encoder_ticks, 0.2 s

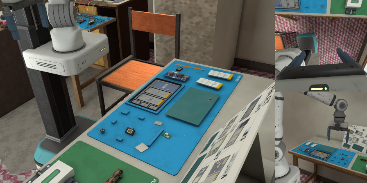R joints 61 1 113 0 66 -61, 252 -348 318, 0 0 -100, 0 -100 0, 110. Torso joints 470. Base. Camera 925 -901 568, -41 74 -53, 89 45 -6
2743,2057,3334,2048,2800,1353,110,470,0,0,2048

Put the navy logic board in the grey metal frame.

2744,2058,3333,2048,2801,1352,110,470,45,-1,2014
